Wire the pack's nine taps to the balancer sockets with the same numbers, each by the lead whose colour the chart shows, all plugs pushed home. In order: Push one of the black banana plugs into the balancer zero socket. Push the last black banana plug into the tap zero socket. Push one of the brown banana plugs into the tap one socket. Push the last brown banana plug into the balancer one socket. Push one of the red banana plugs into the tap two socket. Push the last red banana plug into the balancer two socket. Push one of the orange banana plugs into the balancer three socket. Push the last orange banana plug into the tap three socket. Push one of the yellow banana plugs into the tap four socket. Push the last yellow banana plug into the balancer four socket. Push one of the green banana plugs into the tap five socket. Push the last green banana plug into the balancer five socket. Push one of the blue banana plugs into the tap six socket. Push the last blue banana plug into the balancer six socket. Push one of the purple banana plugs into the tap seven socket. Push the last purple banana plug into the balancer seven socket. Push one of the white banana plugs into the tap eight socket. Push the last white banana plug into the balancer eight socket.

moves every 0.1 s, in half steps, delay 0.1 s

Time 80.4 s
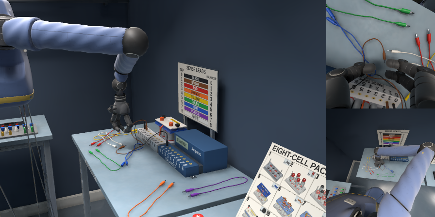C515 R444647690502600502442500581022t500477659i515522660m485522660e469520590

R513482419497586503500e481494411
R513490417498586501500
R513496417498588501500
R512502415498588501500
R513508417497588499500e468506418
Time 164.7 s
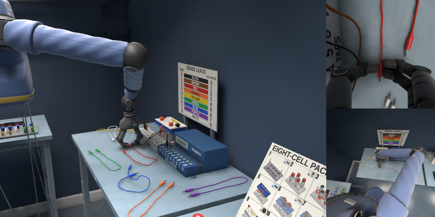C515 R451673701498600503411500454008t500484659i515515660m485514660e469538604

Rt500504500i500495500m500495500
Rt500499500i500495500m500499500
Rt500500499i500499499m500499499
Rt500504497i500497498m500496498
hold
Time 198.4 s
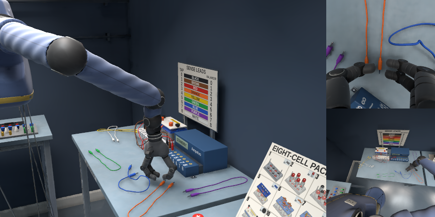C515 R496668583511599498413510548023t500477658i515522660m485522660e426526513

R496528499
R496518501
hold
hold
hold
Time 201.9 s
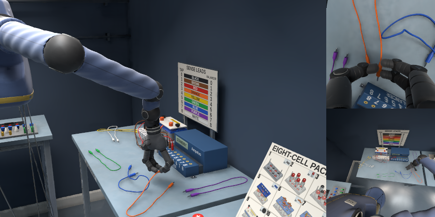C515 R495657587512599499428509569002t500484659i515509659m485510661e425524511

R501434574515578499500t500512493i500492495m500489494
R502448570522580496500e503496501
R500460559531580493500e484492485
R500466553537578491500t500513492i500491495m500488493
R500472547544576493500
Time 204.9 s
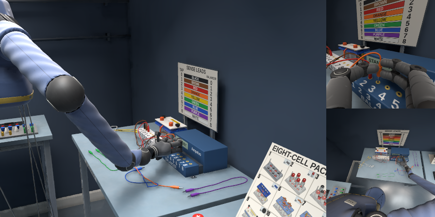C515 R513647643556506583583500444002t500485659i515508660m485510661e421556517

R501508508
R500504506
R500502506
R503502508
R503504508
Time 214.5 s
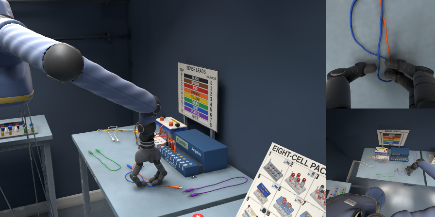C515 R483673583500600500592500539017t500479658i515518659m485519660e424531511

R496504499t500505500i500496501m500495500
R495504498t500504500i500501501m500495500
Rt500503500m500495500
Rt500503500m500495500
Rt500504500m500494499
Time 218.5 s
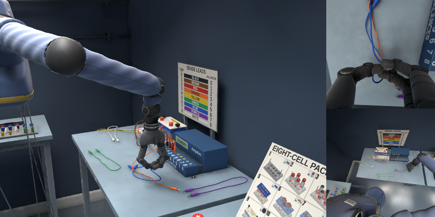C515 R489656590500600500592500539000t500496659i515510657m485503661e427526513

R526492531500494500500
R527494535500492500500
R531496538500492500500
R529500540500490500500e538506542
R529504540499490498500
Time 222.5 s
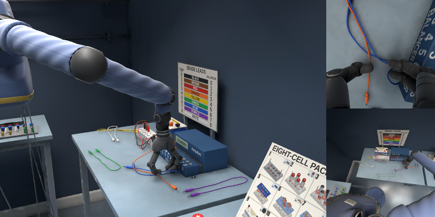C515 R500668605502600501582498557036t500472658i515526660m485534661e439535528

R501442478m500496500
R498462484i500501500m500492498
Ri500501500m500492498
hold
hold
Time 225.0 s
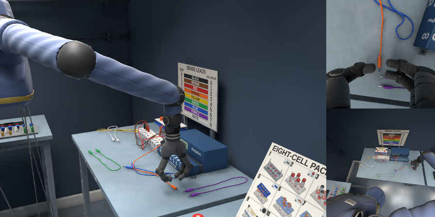C515 R510666576502600497586500550022t500477658i515521660m485522660e432530519

R494538506e512514517
R499528503
R499516503
R496506499
R496500499
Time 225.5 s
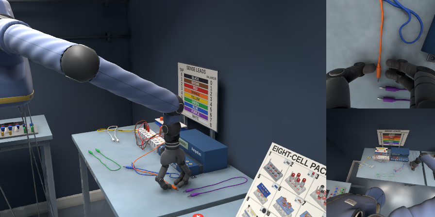C515 R510674577502600497586499550022t500477658i515521659m485522660e434533522

hold
hold
R496494499t500505500i500496501m500495500
R496492499
R498492501t500505500i500495500
Rt500503500i500495500m500495500
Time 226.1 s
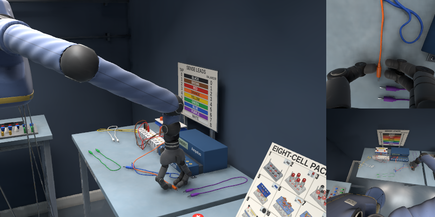C515 R509673577502600497586499550016t500480658i515519660m485519660e433533521

R496494501t500503500i500495500m500495500
Rt500503500i500495500m500495500
Rt500503500i500495500m500495500
Rt500504500i500495500m500495500
Rt500499500i500495500m500500501
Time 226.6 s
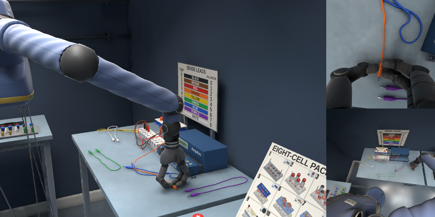C515 R509673577502600497586499550005t500485659i515512660m485512660e433532521

Rt500503498i500497498m500497498
R496492501t500504498i500497498
R497466503
R496432508m500496499
R495404515t500505497i500497498m500496498
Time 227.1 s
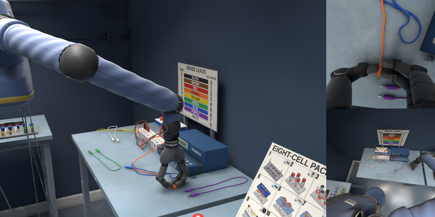C515 R509671577502600497586499550003t500485659i515510660m485512660e433531520

R488392521m500495498
R483382529
R477378538t500506496i500496497e497466492
R470378547e501466497
R464384553t500507496i500495497m500494497e504468501
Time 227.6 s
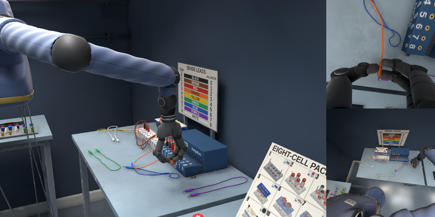C515 R506643583503600497586498550003t500485659i515510660m485512661e429523515

R462410550
R465434540t500508496i500494497m500493497
R470448536499500503500
R470450536t500509495i500493496m500492496e512480510
R464450543e515466512
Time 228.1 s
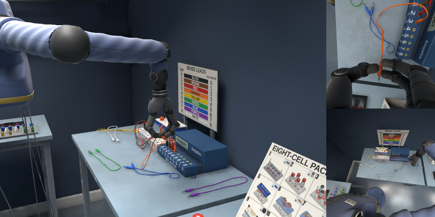C515 R498622594503600497586498550003t500485659i515510660m485512661e429517515

R456448550t500510494i500492495m500491495
R449450554
R441452566
R428452583t500511493i500491495m500489494e530436536
R415460596e537446544
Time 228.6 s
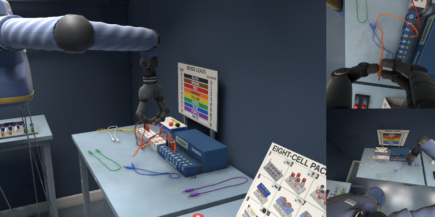C515 R487610607503600497586498550003t500486659i515510660m485512661e433508518

R408472605t500512493i500490495e542466551
R406490606506504500500e534484543
R410504604514508497500t500513492i500489494m500488494e524494532
R414514605523514494500e512510510
R418526604533520490500t500514491i500489493m500487493e499530496
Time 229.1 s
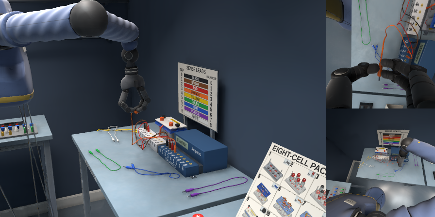C515 R463605636506600502588494547002t500486659i515509661m485512661e443500531

R426534607547526488500e482548474
R431544610557530486500t500515490i500488492m500486492e468566452
R447540600558530490500
R463534581553526494500
R477526568551522494500
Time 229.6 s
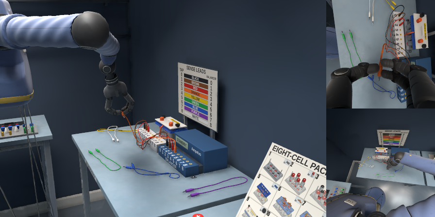C515 R447615664521590538594471517002t500486659i515509661m485512661e440513527

R482526562549520495500
R489526557548520498500
R498524554548518498500
R504522552548516498500e459562468
R506522551548516498500e473564484
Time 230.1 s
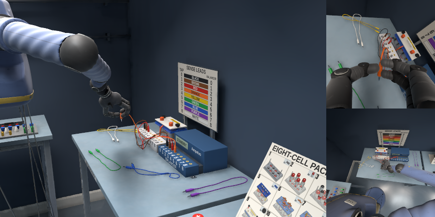C515 R445622680531570565594468488002t500486659i515509661m485512661e432529519

R515524554551516501500
R523528560556514503500
R534526564560514502500
R552528573565512502500e513610561
R573528584568510505500e522618586
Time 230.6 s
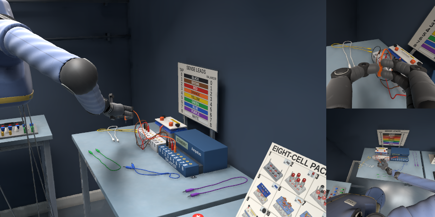C515 R451627697539536585592483465002t500486659i515509661m485511661e433552528

R590528585557508505500e525604593
R598528578537506502500e525580587
R594536562519504500500e523554575
R583550547e518542563
R554562527e507540550
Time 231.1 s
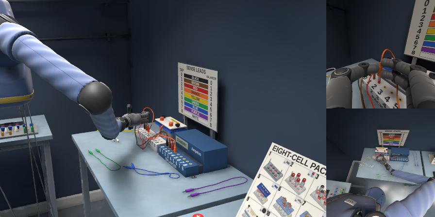C515 R474635717541507591591500459002t500486659i515509661m485512661e440570549

R525570510e498542537
R506552498e494530519
R499522498
hold
hold
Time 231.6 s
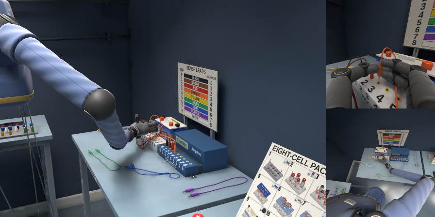C515 R480647719541506591591500459002t500486659i515509661m485512661e440575554

hold
R498508501
R499516503
R498516505
R500508506
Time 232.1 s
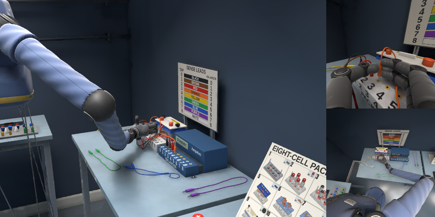C515 R480650719542506591591500458002t500486659i515509661m485512661e440577556

R501504508
R501504508
R499504509
R498504507
R499506504
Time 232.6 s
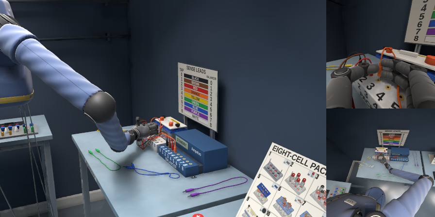C515 R481651721542506591591500458002t500486659i515509661m485512661e440579557

R499506503
hold
hold
hold
R497506499t500516490i500487492m500485492
R495512498
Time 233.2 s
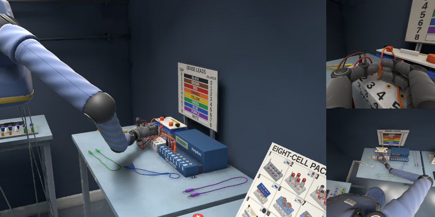C515 R481652721542506591591500458002t500486659i515509661m485512661e439580558

R496516499e499508509
R498514501e501506510
R498516501
R498520501
R497524499
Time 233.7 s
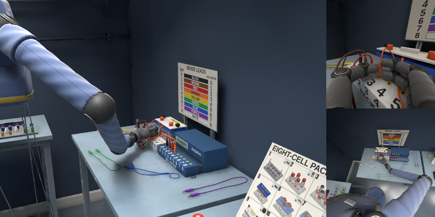C515 R480654721542506591591500458002t500486659i515509661m485511661e439580559

R497524499
R497520499500500500500
hold
hold
R497512499
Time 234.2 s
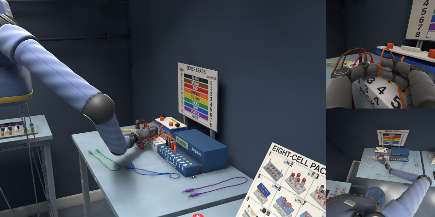C515 R480656721542506591591499458002t500486659i515509661m485511661e439581560

R497506499t500517489
R497502499t500511492i500493494m500491494
R497498499t500500496i500504497m500502497
Rt500492500i500511499m500509499
Rt500491501i500513500m500511499
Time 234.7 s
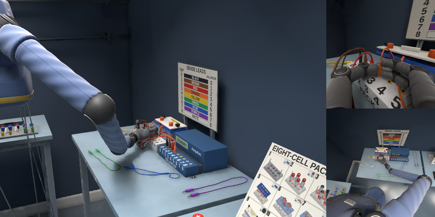C515 R480656721542507591591499458004t500485658i515510659m485512660e439581559

Rt500491501m500512501
Rt500497500i500505501m500510501
Ri500501500
Rm500505501
hold
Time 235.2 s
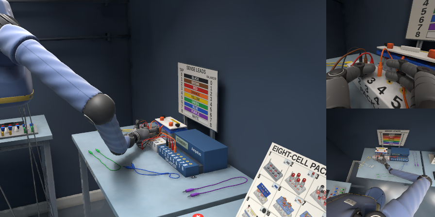C515 R480655721542506591591500458023t500477659i515522660m485523659e439581559

R496496495
R484484478m500502501
R469466462495500498500m500501501e497466456
R456446471476496485500m500498501e512432451
R449434499455492474500m500497500e526414459
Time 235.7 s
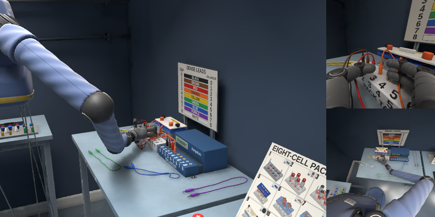C515 R476651716542509590591497458025t500477659i515522660m485526661e438578554

R446438526439486467500m500496499e523422470
R446446539431480463500
R452454545431474461500
R457462547432468458500e563414552
R460468548434460458500e570410571
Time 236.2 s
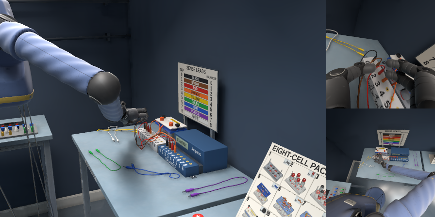C515 R462638724537547580585447492022t500477659i515522660m485522660e449555554

R460470548437456461500e572406595
R461474550438454463500e574402618
R461476552441450466500e569398639
R462480554442446468500e563392658
R465482555443444472500e550404665
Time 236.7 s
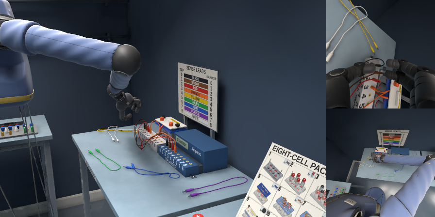C515 R454634735528571565557434548022t500477659i515522660m485522660e463537576

R463486556444440473500e533432664
R463488558444436475500e519462661
R460490561448432478500e507486657
R459494564450430484500e500482659
R458496566453428487500e490456669
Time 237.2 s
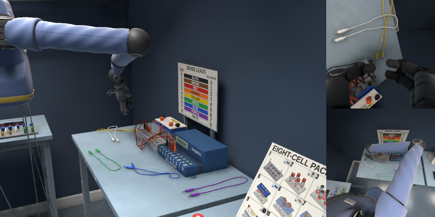C515 R443632751514592538496463593022t500477659i515522660m485522660e471523623

R457500571455424488500
R454504574459420491500
R452512574463416496500
R451520577468416499500
R451534581477418500500
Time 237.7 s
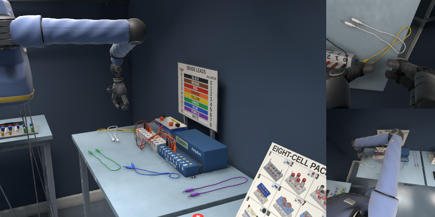C515 R433635767504599513436493576022t500477659i515522660m485522660e466513657

R449548582485420499500e441506632
R453566572493426498500e448532604
R461578558499436498500e457544575
R474582535501454497500
R487568517501470497500
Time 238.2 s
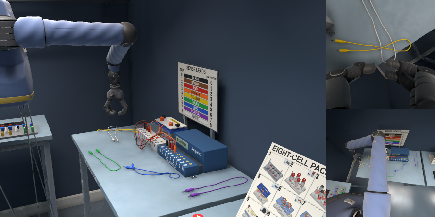C515 R422651785500600503402499522022t500477659i515522660m485522660e452518687

R493546505502486499500
hold
R499498498
hold
hold
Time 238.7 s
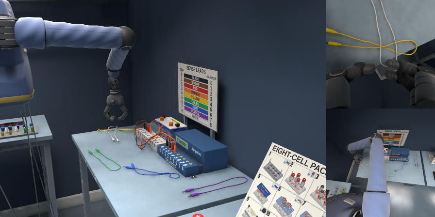C515 R421659786500600504401499513022t500477659i515522660m485522660e449523691

hold
R498500501
R497500499
hold
hold
R498498501
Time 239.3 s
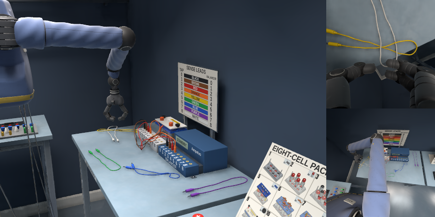C515 R421659786500600504401499513022t500477659i515522660m485522660e449523691

hold
R497506499497500499500t500501500i500499500m500499500
R495516493496500499500t500505497i500495498m500495498
R493528492496500499500t500502499i500498500m500499500
R494536494496500499500t500506497i500495498m500495498
R496538495t500500501i500499500m500499500
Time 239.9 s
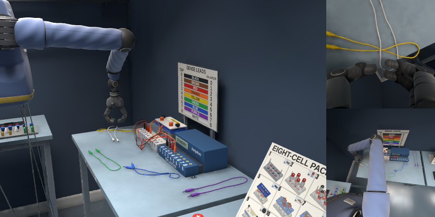C515 R420664784500600501401500513017t500480657i515519659m485519659e448525692

R497538497497498499500t500504499i500496499m500496499
R497532499t500498502i500502501m500502501
R498522501m500502502
R498512501i500503502
Ri500501501m500501501
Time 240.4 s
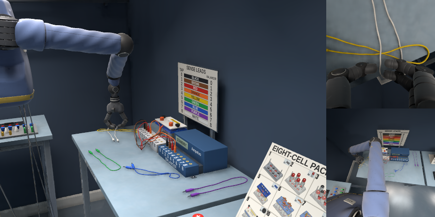C515 R421672784500600500401500512015t500481658i515518659m485518660e446531694

hold
hold
R497496499500502500500t500505500i500495500m500495500
hold
Rt500505500i500495500m500495500
Rt500503500i500495500m500495500
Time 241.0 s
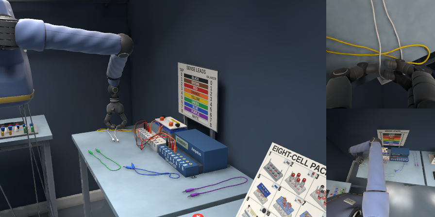C515 R420673784500600500401500513007t500485658i515515660m485514660e446532694

Rt500503500i500495500m500495500
Rt500503500i500495500m500495500
Rt500504500i500495500m500495500
Rt500504500i500495500m500495500
Rt500504500i500495500m500494500
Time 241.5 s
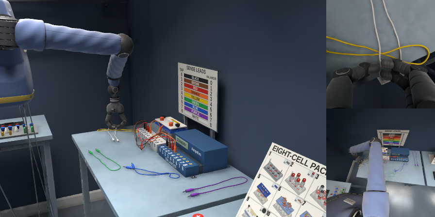C515 R420673784500600500401500513000t500488659i515509661m485509661e446532694

R497498499t500505499i500494499m500494499
Rt500501499i500498499m500498499
Rt500507495i500494496m500494495
Rt500512492i500490494m500490493
Rt500515490i500488492m500487492
